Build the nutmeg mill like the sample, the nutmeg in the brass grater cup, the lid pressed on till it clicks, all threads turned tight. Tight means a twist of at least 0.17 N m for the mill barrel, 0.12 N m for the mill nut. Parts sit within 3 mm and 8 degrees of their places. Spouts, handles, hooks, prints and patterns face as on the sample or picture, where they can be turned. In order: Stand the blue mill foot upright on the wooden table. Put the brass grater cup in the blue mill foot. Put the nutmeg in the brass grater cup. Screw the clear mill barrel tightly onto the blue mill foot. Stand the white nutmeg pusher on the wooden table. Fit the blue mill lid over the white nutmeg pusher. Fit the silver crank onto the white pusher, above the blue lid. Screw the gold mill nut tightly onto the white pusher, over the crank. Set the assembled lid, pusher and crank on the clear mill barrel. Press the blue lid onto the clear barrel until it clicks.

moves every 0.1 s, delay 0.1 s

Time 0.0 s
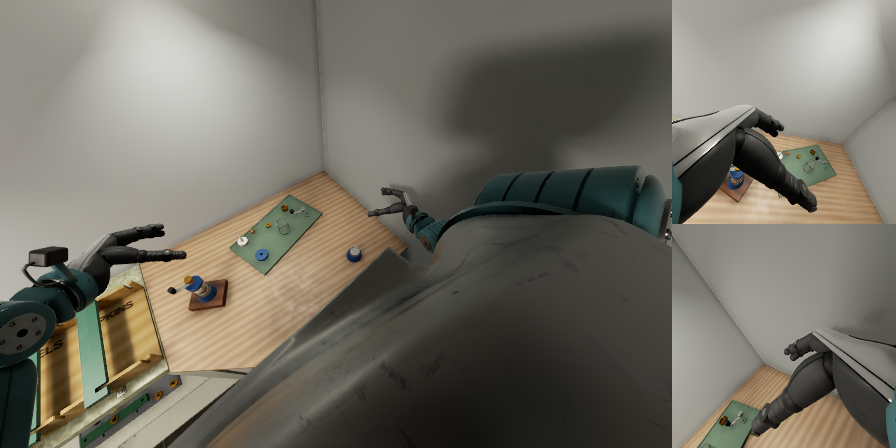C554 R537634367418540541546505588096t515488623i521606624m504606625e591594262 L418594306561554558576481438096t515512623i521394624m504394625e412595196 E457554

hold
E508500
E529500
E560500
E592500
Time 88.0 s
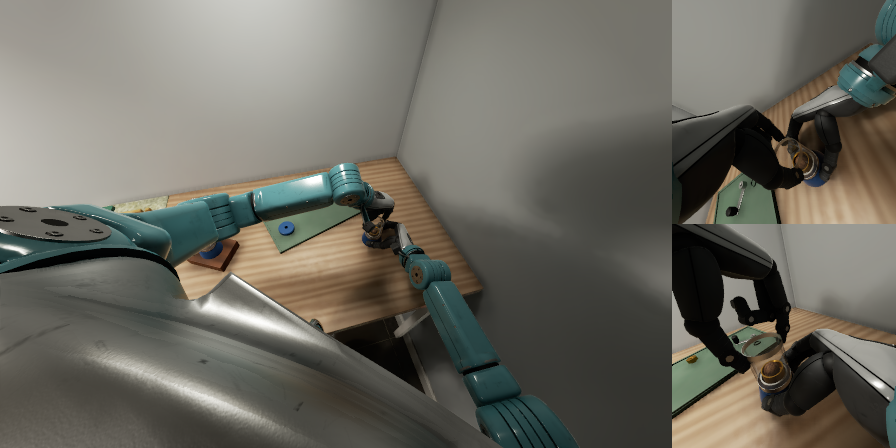C554 R533643343429558541550500586049t515512625i521573625m504578625e567602232 L531628343499600500409499459026t514482624i515426625m507456565e439582318 E530554

L500501499499550499500
L500501499500550500500m500499499
L500501499500550500500
L500501499499550500500
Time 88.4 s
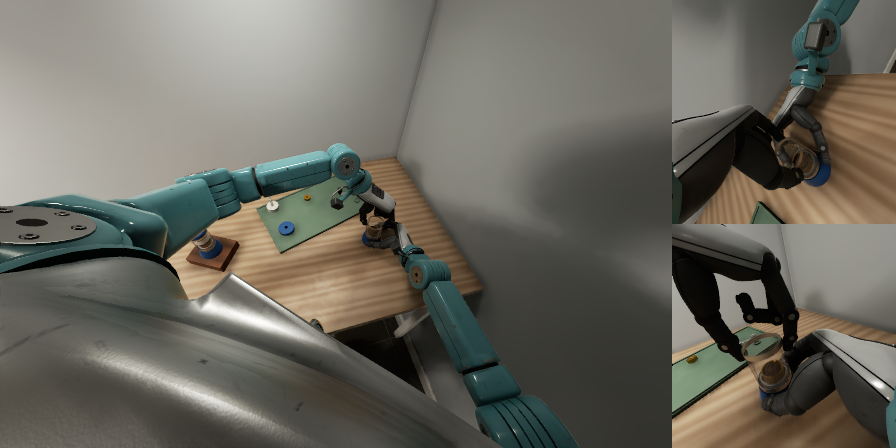C554 R533643343429558541550500586049t515512625i521573625m504578625e567602232 L531628343499600500405499531026t515482624i515426625m507455563e447575324 E530554

L500501499499550500500
L500501499500551500500
L500501499500547500500
L500501499500529500500
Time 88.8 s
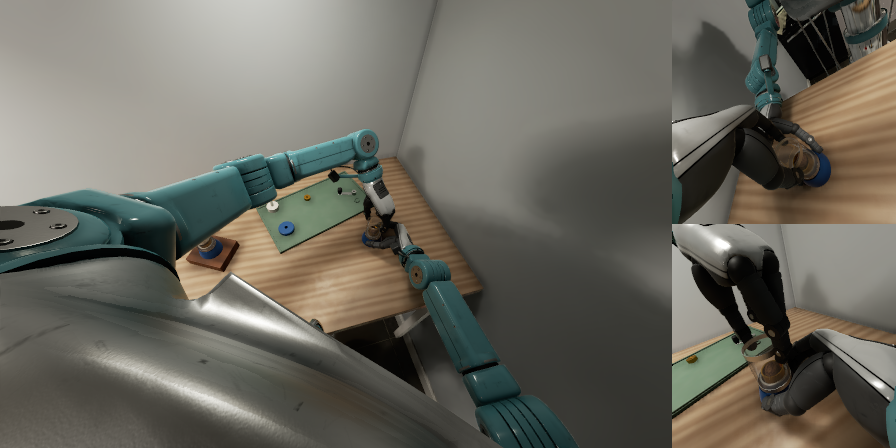C554 R533643343429558541551500586049t515512625i521573625m504578625e567602232 L531628343500600500451500587027t515482624i515426625m507455563e469569325 E530554

L500501499500511500500
hold
hold
Lt501487498i501512498
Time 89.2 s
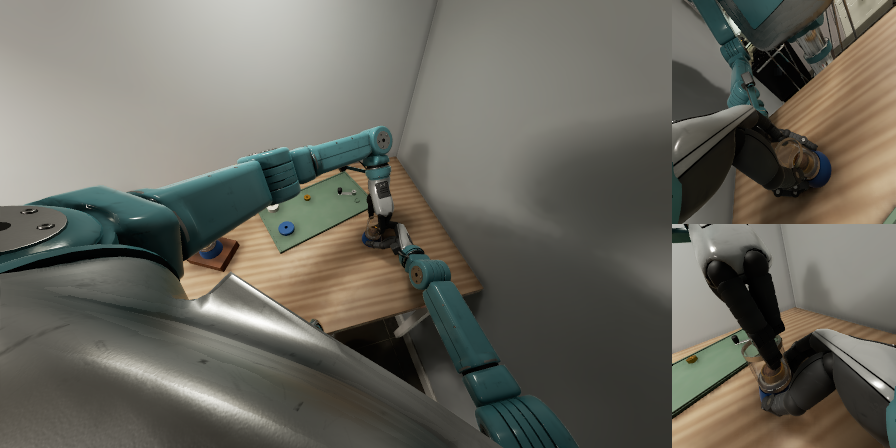C554 R533643343429558541551500586049t515512625i521573625m504578625e567602232 L531628343500600499467501594027t515482624i516426625m507455563e473568325 E530554

Lt500496500i500504500
Lt500501500i500499500
Lt500501500i500499500
Lt500501500i500498500
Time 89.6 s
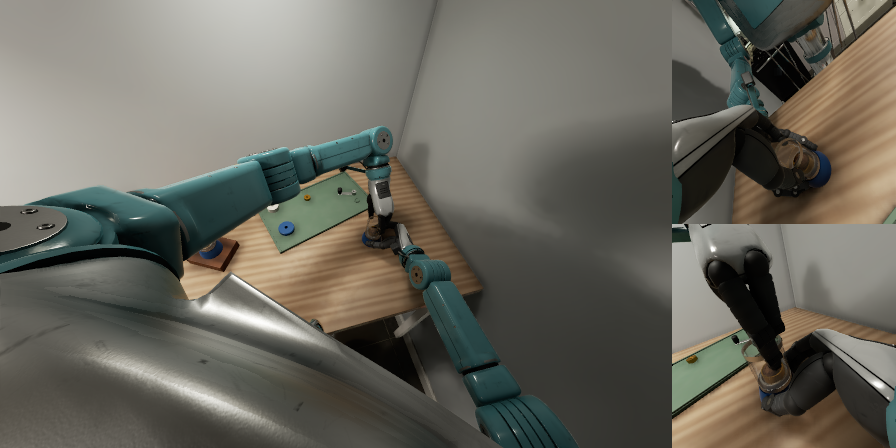C554 R533643343429558541550500586049t515512625i521573625m504578625e567602232 L531628343500600500467500594029t515484624i515425626m507455563e473568325 E530554

Lt500502500i500497500
Lt500504500i500495500m500500502
Lm500501505
Lt501502500i500497500m500502507
